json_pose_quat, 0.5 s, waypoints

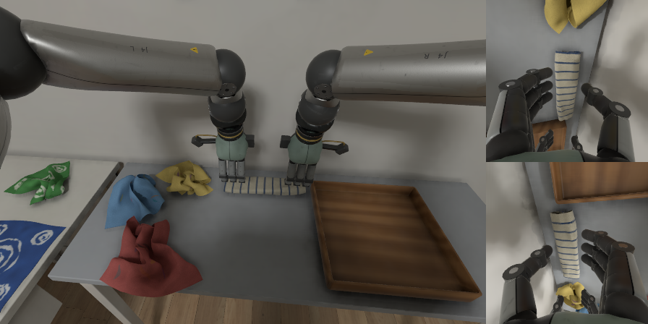R 625 -95 110, 26 3 -97, -97 1 -26, 46, tips 0 -33 145, 23 31 147, 0 31 147, -23 31 147. L 626 71 107, 26 -3 -97, 97 -1 26, 46, tips 0 32 145, 23 -31 146, 0 -31 147, -23 -31 147. Base. Camera 140 7 551, 75 7 -66, 9 -100 0
{"right": {"position": [0.625, -0.095, 0.110], "rotation": [0.102, -0.697, 0.705, -0.081], "gripper": 0.046, "thumb": [0.000, -0.033, 0.145], "index": [0.023, 0.031, 0.147], "middle": [0.000, 0.031, 0.147], "ring": [-0.023, 0.031, 0.147]}, "left": {"position": [0.626, 0.071, 0.107], "rotation": [0.101, 0.704, 0.698, 0.083], "gripper": 0.046, "thumb": [0.000, 0.032, 0.145], "index": [0.023, -0.031, 0.146], "middle": [0.000, -0.031, 0.147], "ring": [-0.023, -0.031, 0.147]}, "base": [0.000, 0.000, 0.000]}

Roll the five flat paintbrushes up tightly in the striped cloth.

{"right": {"position": [0.629, -0.093, 0.088], "rotation": [0.083, -0.699, 0.707, -0.066], "gripper": 0.038, "thumb": [0.000, -0.028, 0.144], "index": [0.023, 0.027, 0.147], "middle": [0.000, 0.027, 0.147], "ring": [-0.023, 0.027, 0.147]}, "left": {"position": [0.628, 0.065, 0.086], "rotation": [0.083, 0.706, 0.700, 0.069], "gripper": 0.036, "thumb": [0.000, 0.027, 0.145], "index": [0.023, -0.028, 0.146], "middle": [0.000, -0.026, 0.146], "ring": [-0.023, -0.026, 0.146]}}
